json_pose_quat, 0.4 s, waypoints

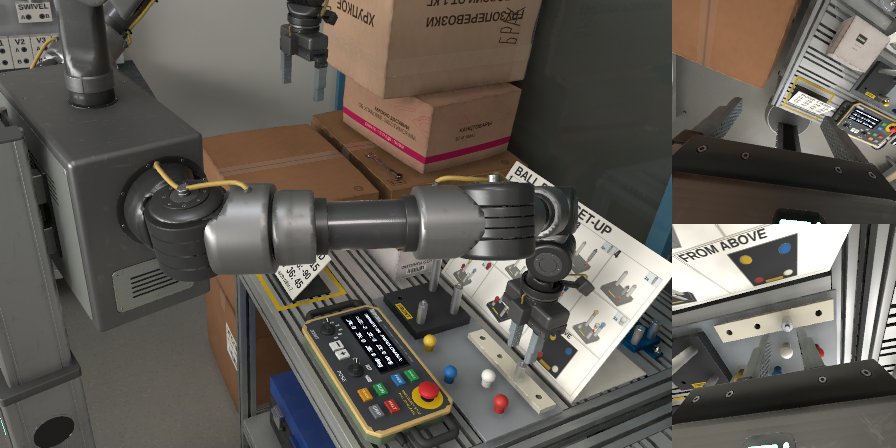R 603 -445 85, 0 0 -100, -20 -98 0, 36. L 552 188 376, 0 0 -100, 0 -100 0, 110. Base. Camera -219 -889 862, 54 65 -53, 79 -61 6
{"right": {"position": [0.603, -0.445, 0.085], "rotation": [0.002, -0.995, 0.102, 0.002], "gripper": 0.036}, "left": {"position": [0.552, 0.188, 0.376], "rotation": [0.000, -1.000, 0.000, 0.000], "gripper": 0.110}, "base": [0.000, 0.000, 0.000]}

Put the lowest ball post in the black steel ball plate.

{"right": {"position": [0.606, -0.451, 0.040], "rotation": [0.000, -0.995, 0.102, 0.000]}, "left": {"position": [0.551, 0.189, 0.376]}}
